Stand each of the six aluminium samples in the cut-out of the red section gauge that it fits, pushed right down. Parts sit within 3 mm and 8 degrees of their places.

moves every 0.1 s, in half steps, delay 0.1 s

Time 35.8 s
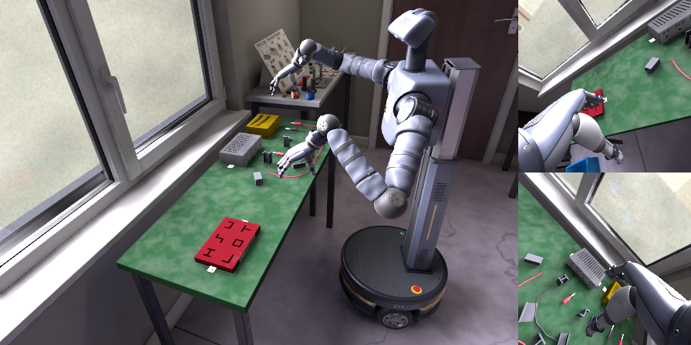C533 R523642629500600500402500517096t515488623i521606624m504606625r487607622l472604602e591626685 L524674508500600500599500483096t515512623i521394624m504394625r487393622l472396602e589669449

hold
R500496500 L500496500
R500488500e500488500 L500488500e500488500
R500476500e500474500 L500476500e500474500
R502464501e500464500 L500464500e500464500
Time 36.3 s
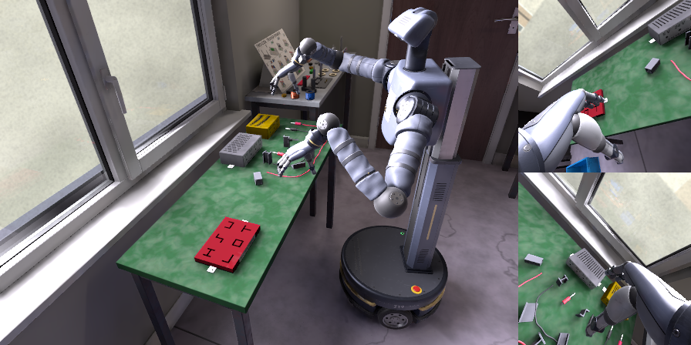C533 R523640629500600500401500517096t515488623i521606624m504606625r487607622l472604602e591625685 L524672508500600500599500483096t515512623i521394624m504394625r487393622l472396602e589668449

R502454501e500458500 L502454501e497458501
R500448500e498454499 L502448501e495454502
R500450500e498454499 L500450500e496456500
R500460500e500460500 L500460500e500460500
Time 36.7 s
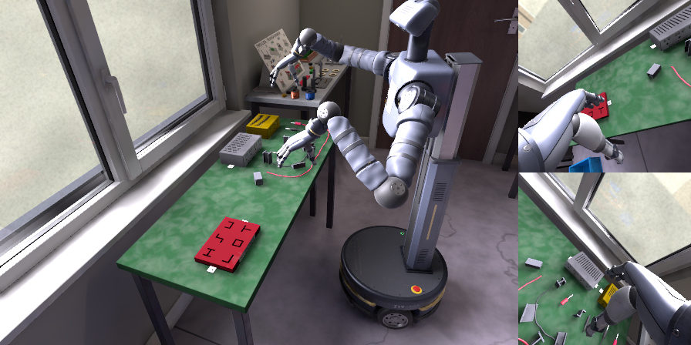C533 R523630629500600500401500517096t515488623i521606624m504606625r487607622l472604602e591616684 L524661508500600500599500483096t515512623i521394624m504394625r487393622l472396602e588659449

R500462500e500462500 L500462500e502460501
R500458500e500458500 L500458500e500458500
R500458500e500458500 L500458500e500458500
R500460500e502458501 L500460500e500460500
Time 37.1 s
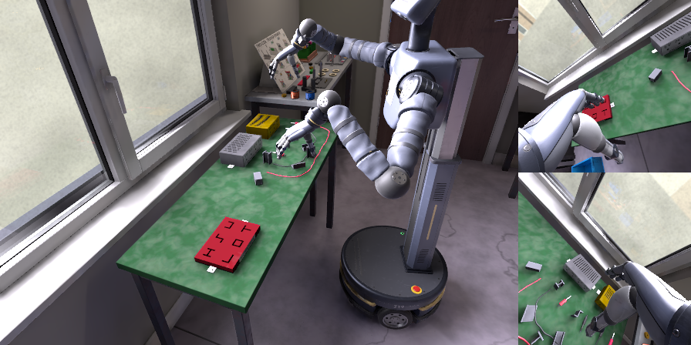C533 R523621629500600500401500517096t515488623i521606624m504606625r487607622l472604602e591607684 L524652508500600500599500483096t515512623i521394624m504394625r487393622l472396602e588650449

R500460500e500460500 L500460500e500460500
R502460501e500460500 L500460500e500460500
R502462501e500462500 L502460501e503460499
R500458500e500458500 L502458501e500458500
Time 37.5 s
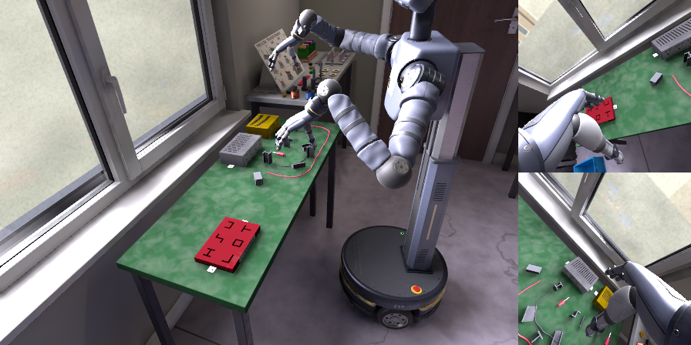C533 R523612629500600500401500517096t515488623i521606624m504606625r487607622l472604602e591598684 L524644508500600500599500483096t515512623i521394624m504394625r487393622l472396602e588641449

R500458500e500458500 L500460500e500460500
R500460500e500460500 L500462500e503460499
R500464500e502462501 L500464500e504460500
R500468500e503462503 L500468500e507462499
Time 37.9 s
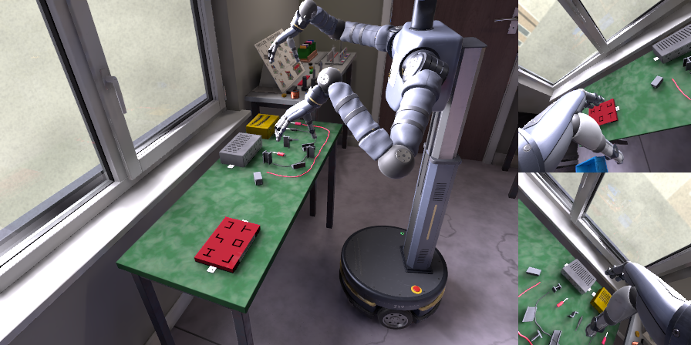C533 R523603629500600500401500517096t515488623i521606624m504606625r487607622l472604602e591589684 L524635508500600500599500483096t515512623i521394624m504394625r487393622l472396602e588632449

R502480501e502474501 L500478500e505474498
R502492501
hold
hold
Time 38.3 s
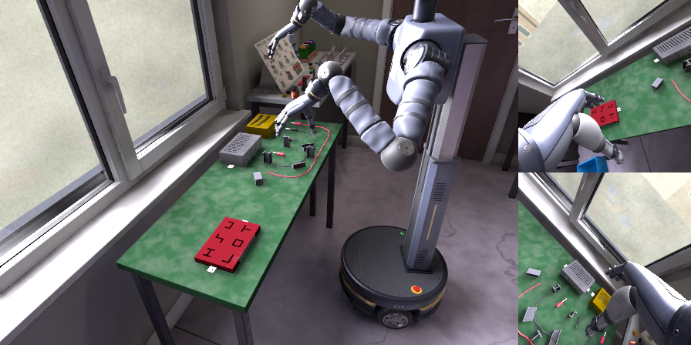C533 R523600629500600500402500517096t515488623i521606624m504606625r487607622l472604602e591584685 L524631508500600500599500483096t515512623i521394624m504394625r487393622l472396602e589626449

hold
hold
B500500501
B500500507
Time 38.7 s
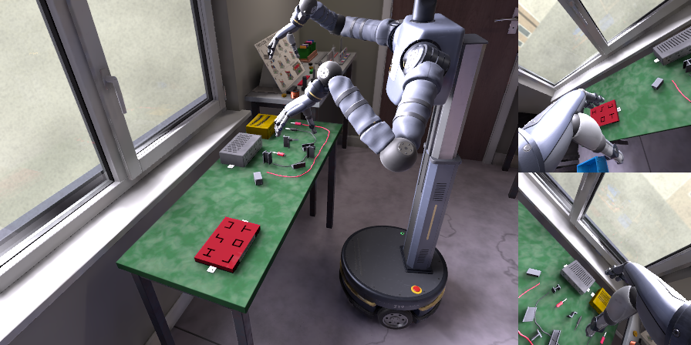C533 R523600629500600500402500517096t515488623i521606624m504606625r487607622l472604602e591584685 L524631508500600500599500483096t515512623i521394624m504394625r487393622l472396602e589626449

B500500519
R499498497 L501500498 B500500534
R499498493 B500500547
L501500494 B500500557
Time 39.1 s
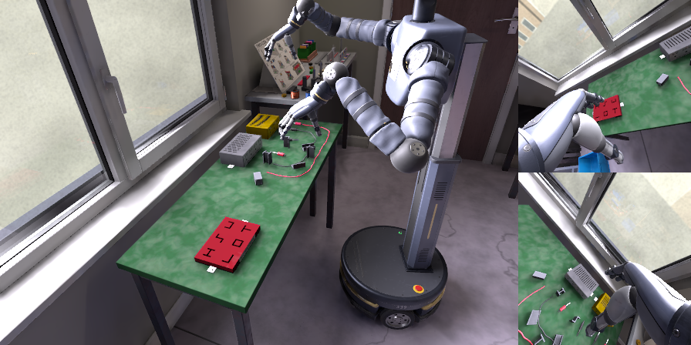C533 R518600620500600500401500510096t515488623i521606624m504606625r487607622l472604602e585584681 L529631499500600500599500490096t515512623i521394624m504394625r487393622l472396602e595626446

L502500495 B500500565
R501500498 B500500571
B500500574
B500500574
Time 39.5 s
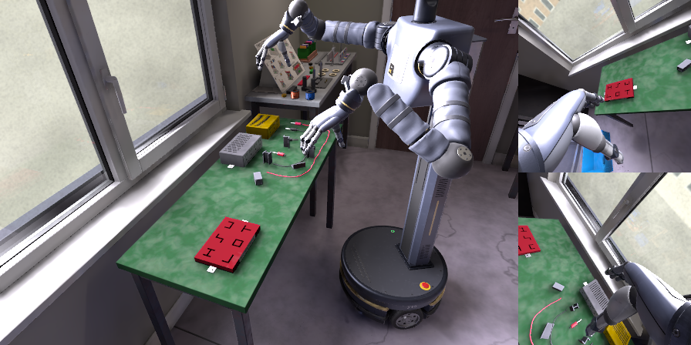C533 R510600591500600500401500490096t515488623i521606624m504606625r487607622l472604602e563583666 L544631475500600500599500510096t515512623i521394624m504394625r487393622l472396602e619626437

B500500572
B500500567
B500500559
B500500549
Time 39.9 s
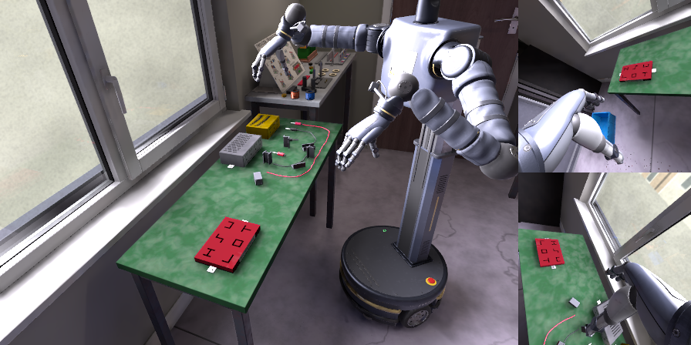C533 R508600560500600500405500469096t515488623i521606624m504606625r487607622l472604602e543583644 L566631454500600500595500531096t515512623i521394624m504394625r487393622l472396602e647626432

B500500537
R498498505 L498498504 B500500524
B500500510
R498500505 L497498503 B507500501
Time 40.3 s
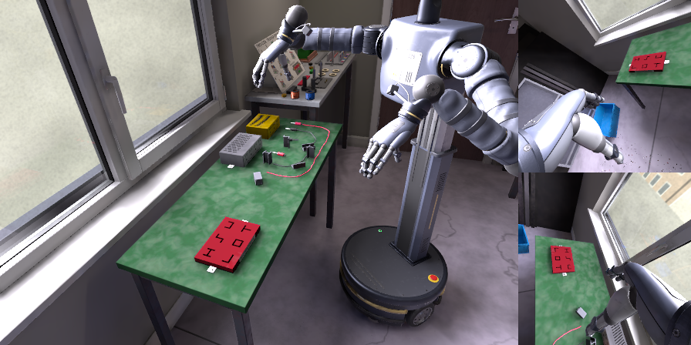C533 R509600545500600500408500460096t515488623i521606624m504606625r487607622l472604602e534583631 L577631446500600500592500540096t515512623i521394624m504394625r487393622l472396602e663626433

B519500499
L494502499 B533500499
B545500499
B554500499
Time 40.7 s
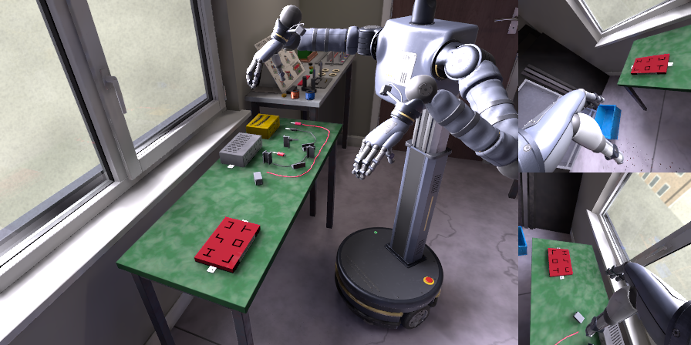C533 R501599543499600500408499460096t515488623i521606624m504606625r487607622l472604602e527583628 L569631443500600500592501540096t515512623i521394624m504394625r487393622l472396602e656626430

B559500500
B560500500
B557500500
B550500499
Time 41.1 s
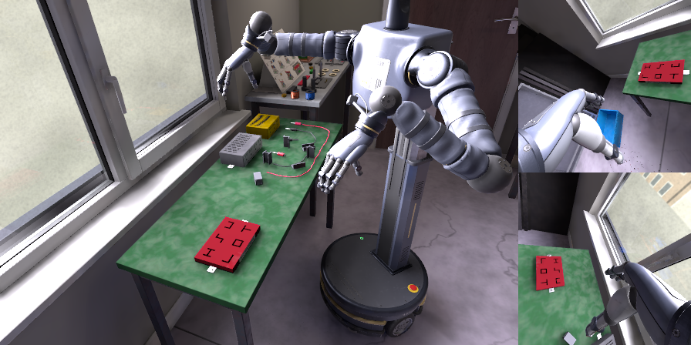C533 R475600532500600500408500460096t515488623i521606624m504606625r487607622l472604602e505584618 L543631432500600500592500540096t515512623i521394624m504394625r487393622l472396602e633626420

B540500499
B527500500
B512500500
R513494506 B502500497
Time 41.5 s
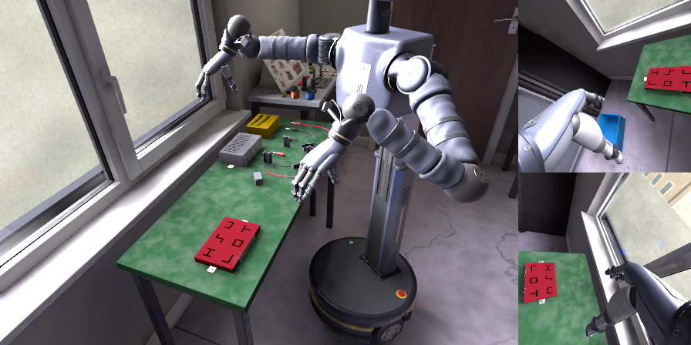C533 R460601525501600500408501460096t515488623i521606624m504606625r487607622l472604602e488583611 L528632425501600500592499540096t515512623i521394624m504394625r487393622l472396602e616626413

B499500491
B499500482
B500500474
R491504500 L491502500 B500500466
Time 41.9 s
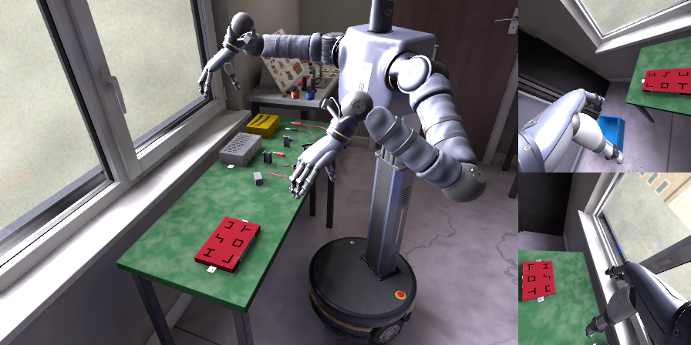C533 R463599532500600500407500464096t515488623i521606624m504606625r487607622l472604602e490583614 L527631429500600500593500537096t515512623i521394624m504394625r487393622l472396602e613626412

B500500460
B500500453
L503498503 B500500447
R503498503 B500500440
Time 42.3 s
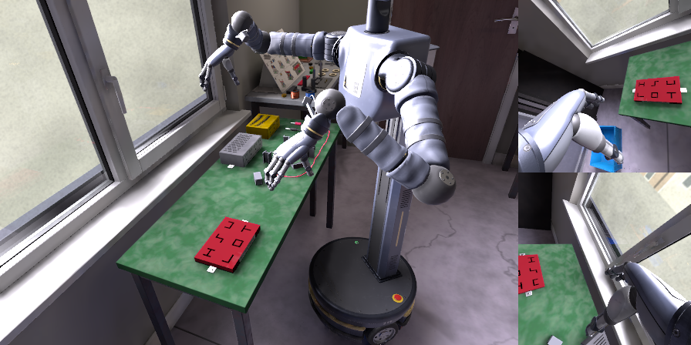C533 R461600550500600500403500476096t515488623i521606624m504606625r487607622l472604602e499583627 L511631440500600500597500524096t515512623i521394624m504394625r487393622l472396602e597626413

B500500435
L497500501 B500500431
B500500427
B500500423
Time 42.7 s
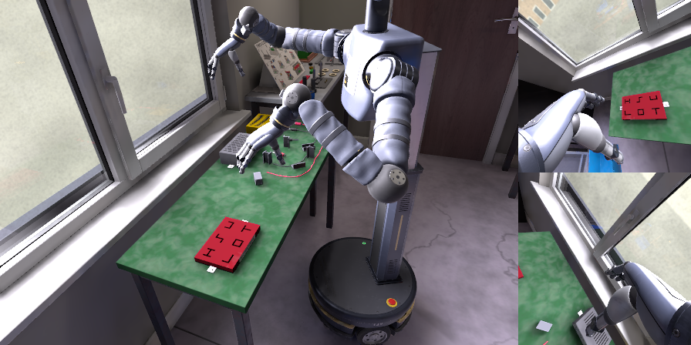C533 R465600579500600500400500496096t515488623i521606624m504606625r487607622l472604602e517583646 L492631461500600500600500504096t515512623i521394624m504394625r487393622l472396602e571626417

R504498502 B500500420
B500500418
R501500503 B500500417
B500500417
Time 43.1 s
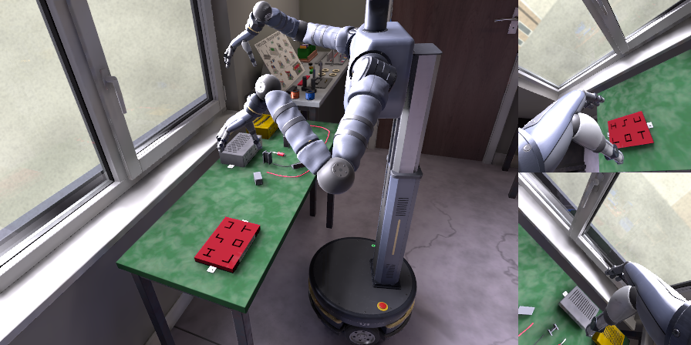C533 R478600613500600500402500520096t515488623i521606624m504606625r487607622l472604602e544584665 L476631492500600500598500480096t515512623i521394624m504394625r487393622l472396602e542626429

B500500417
B500500418
B500500420
B500500423
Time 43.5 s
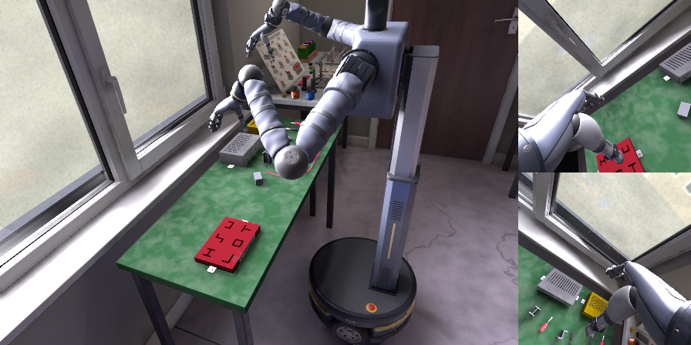C533 R500600642500600500410500544096t515488623i521606624m504606625r487607622l472604602e577584676 L467631526500600500590500456096t515512623i521394624m504394625r487393622l472396602e515626448

B500500427
R499500497 B500500431
B500500435
B500500441
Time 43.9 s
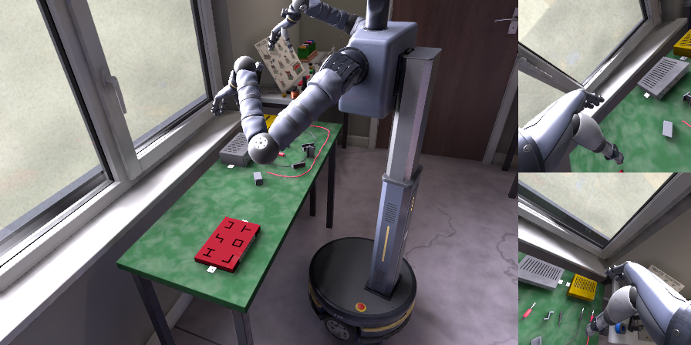C533 R524600663500600500422500562096t515488623i521606624m504606625r487607622l472604602e607584679 L467631556500600500578500438096t515512623i521394624m504394625r487393622l472396602e496626471

B500500447
B500500453
B500500460
R499498497 L499500497 B500500467
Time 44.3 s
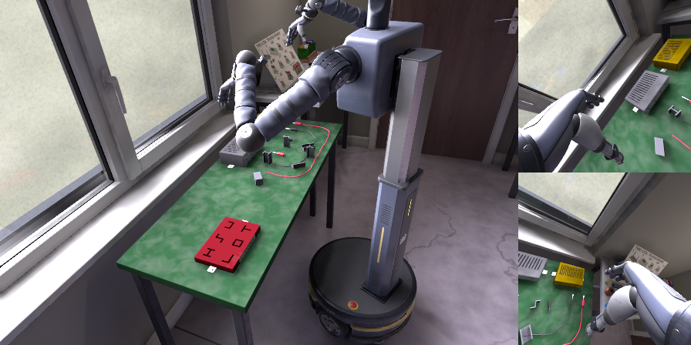C533 R543600674500600500433500574096t515488623i521606624m504606625r487607622l472604602e630584677 L470631578500600500568500426096t515512623i521394624m504394625r487393622l472396602e486626490

B500500475
L499500497 B500500483
R496500498 L499500497 B500500491
L499500497
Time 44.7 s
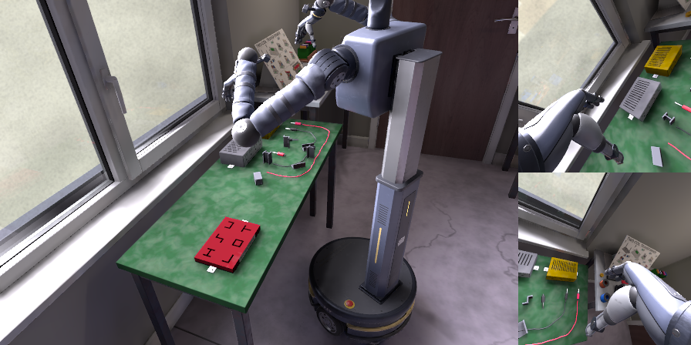C533 R552600678500600500438500578096t515488623i521606624m504606625r487607622l472604602e640583675 L473631587500600500562500422096t515512623i521394624m504394625r487393622l472396602e482626500

hold
hold
hold
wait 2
Li501500500r500507501l500501500
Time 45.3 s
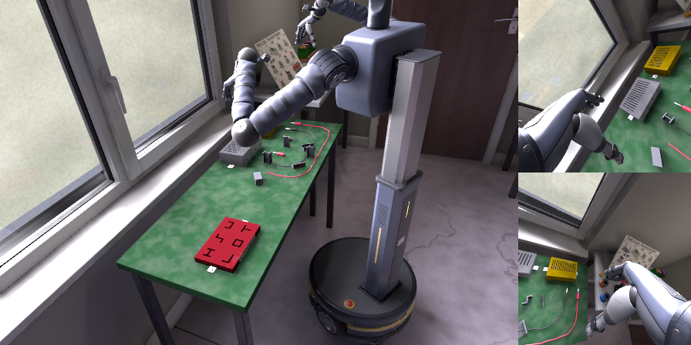C533 R552600678500600500438500578096t515488623i521606624m504606625r487607622l472604602e640583675 L473631587500600500562500422096t515512623i521394624m504394625r487393622l472396602e482626500

Li502500500m501500500r500533498l502518507
Lm502500500r502561474l505549500
Li502500500r502554453l507562474
Lr504530452l505543455
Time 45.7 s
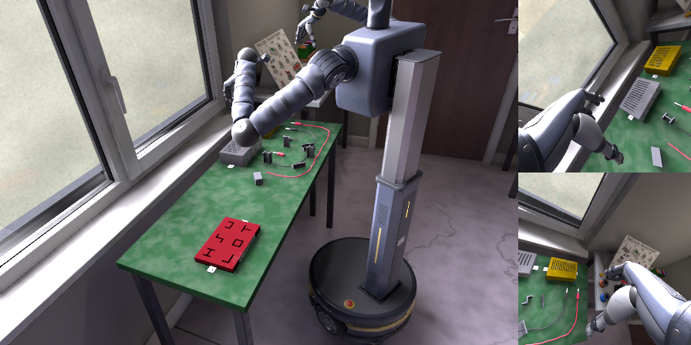C533 R552600678500600500438500578096t515488623i521606624m504606625r487607622l472604602e640583675 L473631587500600500562500422096t515512623i523395624m505394625r486445608l474433608e482626500

Ll503514462
Lr500501491l501500480
Lr500500498
L503508503t500493501i500510501m500508500r500499496l501500496
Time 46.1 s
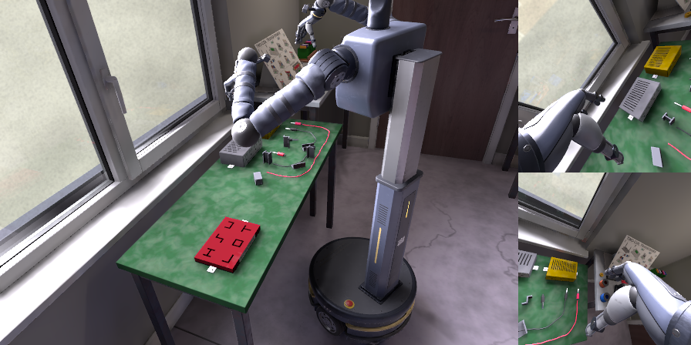C533 R552600678500600500438500578096t515488623i521606624m504606625r487607622l472604602e640583675 L473631587500600500562500422096t515512623i524395624m506394625r490461570l479461562e482626500

L509522509498498504500t500488501i500515501m500512500
L516540514495494506500t500488501i500513500m500512500l500500499
L521558521492492507500t500487500i500511500m500512500
L530570531492490507500t500488500i500505500m500512500
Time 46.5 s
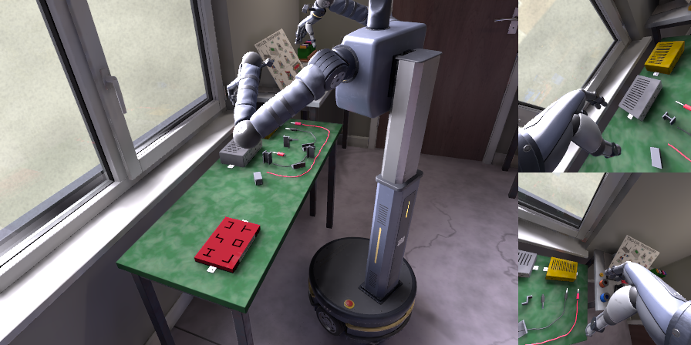C533 R552600678500600500438500578096t515488623i521606624m504606625r487607622l472604602e640583675 L475638589497600497564500424077t515500624i524410625m506406625r490460566l479461559e483628501

L537578539491490509500t500494500i500505500m500506500
L541580545491490511500t500495500i500504500m500505500
L545578547491488511500t500492500i500505500m500504500
L546578548491488511500t500498500i500502500m500502500
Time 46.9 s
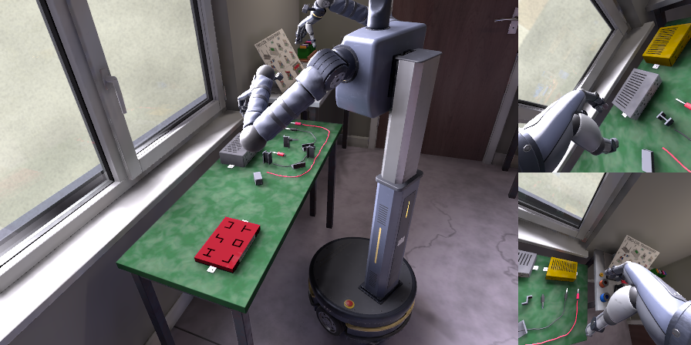C533 R552600678500600500438500578096t515488623i521606624m504606625r487607622l472604602e640583675 L483655597491599490570500429059t515490624i524417625m506416625r490460566l479461559e487638511

L544582544489488510500t500490499i499506499m500505499r500500499
L535588538489488510500t500502500i500499500m501500500r501500500
L528592530489488510500r500500501
L524596524490490508500r500500501
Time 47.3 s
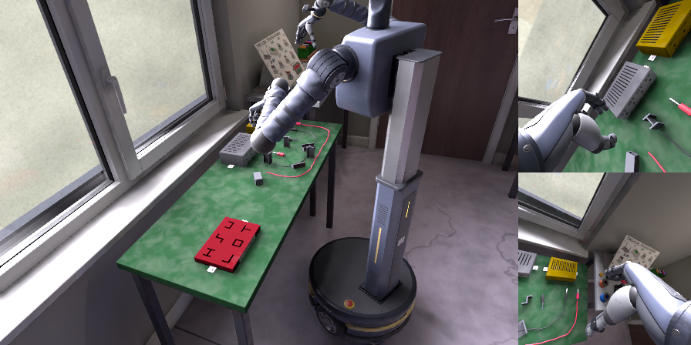C533 R552600678500600500438500578096t515488623i521606624m504606625r487607622l472604602e640583675 L491673606484597481577500436050t515485624i523420625m506419625r490460566l479461559e495647524

L521596521490490508500i500499500m500499500
L518590519490490508500e532522530
L515580516492490507500e529516529
L510568511493492506500
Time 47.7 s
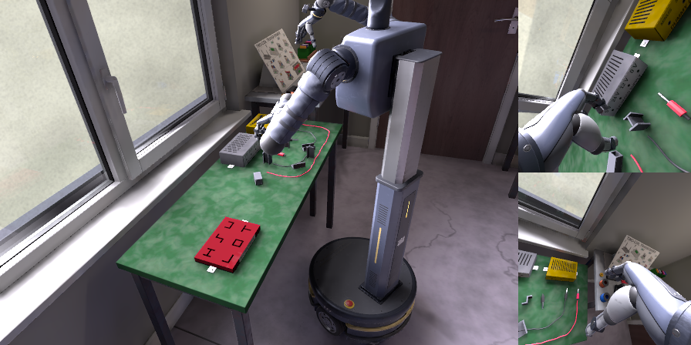C533 R552600678500600500438500578096t515488623i521606624m504606625r487607622l472604602e640583675 L495693610480594471581500442056t515488624i524418625m507418625r490460567l479461559e503654531

L506554507
L503536503499498502500
hold
L501502498
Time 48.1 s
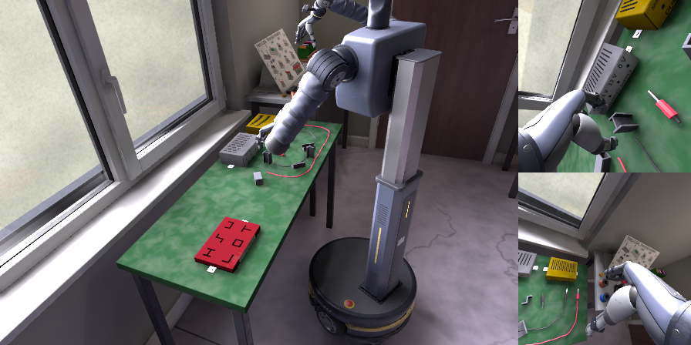C533 R552600678500600500438500578096t515488623i521606624m504606625r487607622l472604602e640583675 L497703611479592468583500445056t515488624i524418625m507418625r490460567l479461559e508656534

hold
hold
L497514501t500495500i500505500m500505500
L496528500500502500500
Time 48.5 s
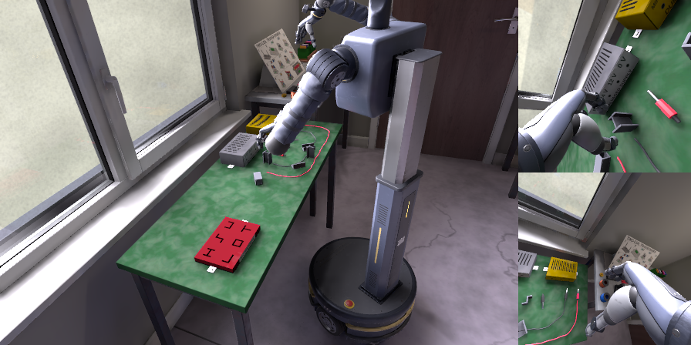C533 R552600678500600500438500578096t515488623i521606624m504606625r487607622l472604602e640583675 L497704611479592468583500445056t515488624i524418625m507418625r490460567l479461559e508656534

L498532499t500495500i500505500m500505500
L500528500t500496500i500505500m500505500
L500522500t500496500i500505500m500505500
L500514500t500496500i500505500m500505500
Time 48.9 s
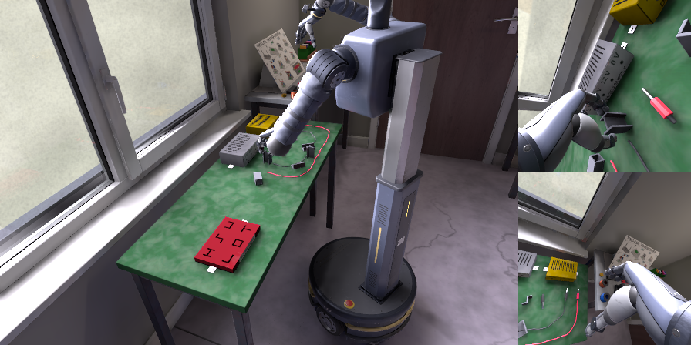C533 R552600678500600500438500578096t515488623i521606624m504606625r487607622l472604602e640583675 L496710611478592468583500444043t515482624i524425625m507425625r490460567l479461559e510657534

Lt500496500i500505500m500505500
Lt500496500i500505500m500505500
Lt500496500i500505500m500505500
Lt499500500i500505500m500505500
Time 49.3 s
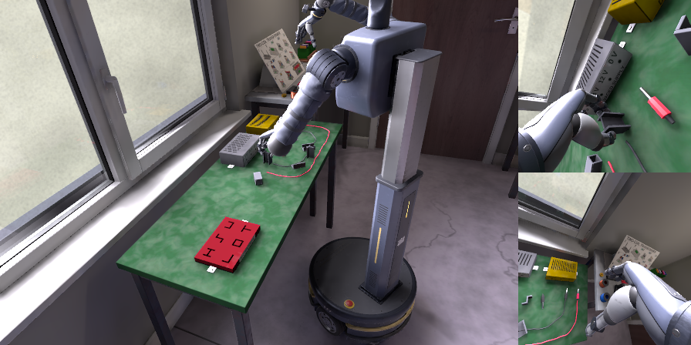C533 R552600678500600500438500578096t515488623i521606624m504606625r487607622l472604602e640583675 L496711611478592468583500444033t515479625i524430625m506430625r490460567l479461559e510657534

Lt500496499i500501499m500501499r500500499
Lt501489498i499503499m500503498r500500497l500500498
Lt502482496i499505499m499505498
Li499507498m499507497r500500497l501500497
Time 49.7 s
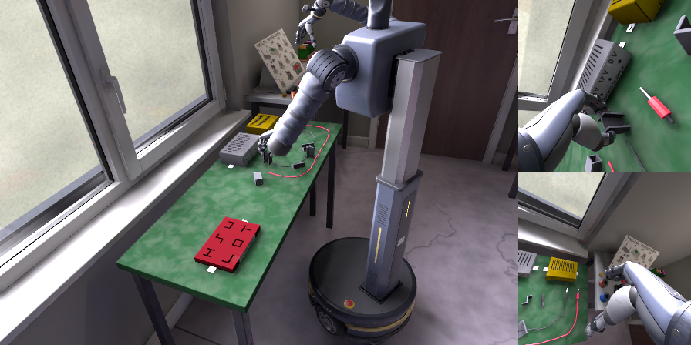C533 R552600678500600500438500578096t515488623i521606624m504606625r487607622l472604602e640583675 L496711611478592468583500444031t515477624i523432625m507432625r490460565l479461558e510657534

L501498498t501484496i499509498m500508497r500500497
L500484496500498500500r500500497l501499498
L496470489500496500500m500508498r500500497l500500498
L488460468500488500500r500500497l500500498
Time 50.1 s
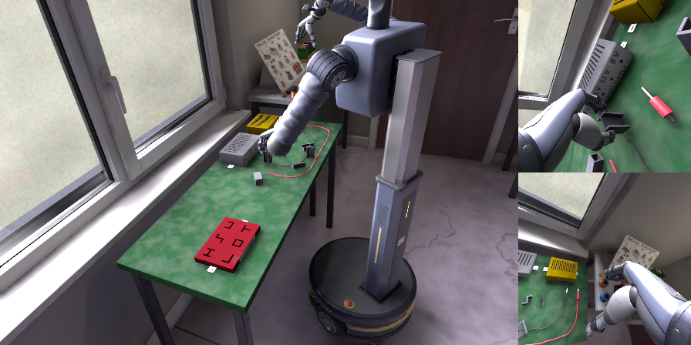C533 R552600678500600500438500578096t515488623i521606624m504606625r487607622l472604602e640583675 L496709611479592468583500445029t515476624i523432625m507432625r490460561l479460555e510657533

L477456444498478499500e480492467
L470462421498470499500r500499497l500499498e478490452
L464472406500466500500
L462484399500466500500
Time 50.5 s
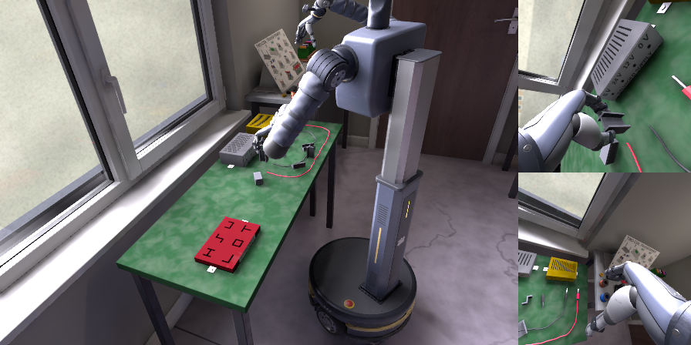C533 R552600678500600500438500578096t515488623i521606624m504606625r487607622l472604602e640583675 L491701597485592465592500460029t515476624i523432625m507432625r490460558l479460553e506656526

L461492397500466500500r499499499l500499499
L461498397500466500500
L461500397498466499500e491480428
L461500397498466499500r500499499l500499499e490474430
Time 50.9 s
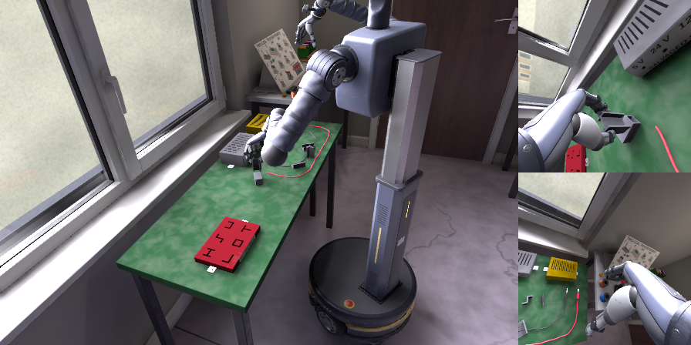C533 R552600678500600500438500578096t515488623i521606624m504606625r487607622l472604602e640583675 L483699575495593463599500485029t515476624i523432625m507432625r490459557l478459552e504654510

L461500397498468499500e493472429
L462500395500468500500
L463500397499466502500
L463500397497466501500
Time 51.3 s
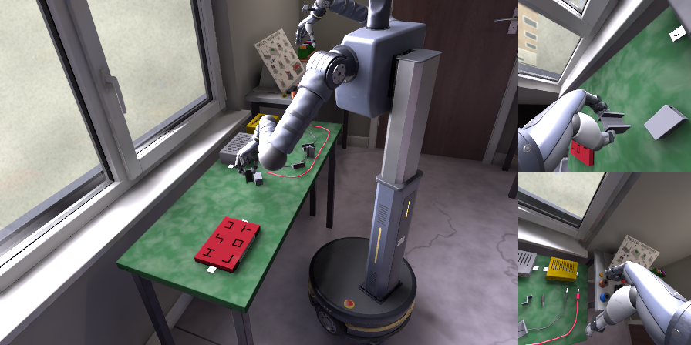C533 R552600678500600500438500578096t515488623i521606624m504606625r487607622l472604602e640584675 L475699552504593463600499510029t515476624i523432625m507432625r490458556l478458551e503647494

L462500395498466499500
L462498395500468500500e500454438
L461500397500468500500e500452443
L461500397500466500500
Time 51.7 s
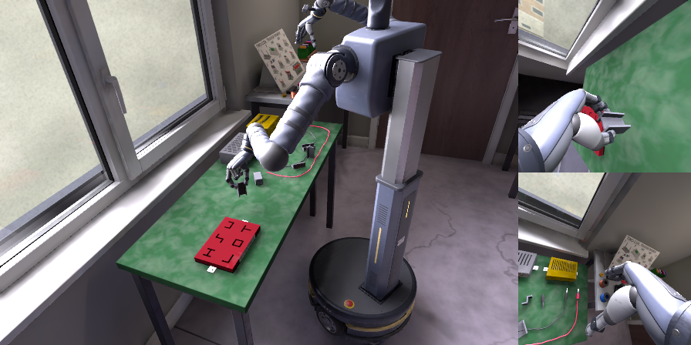C533 R552600678500600500438500578096t515488623i521606624m504606625r487607622l472604602e640584675 L467699529513593465594499534029t515476624i523432625m507432625r490458556l478458551e503639479

L462500395500466500500
L462498395499468502500
L462498395497468501500
L462498395498466499500
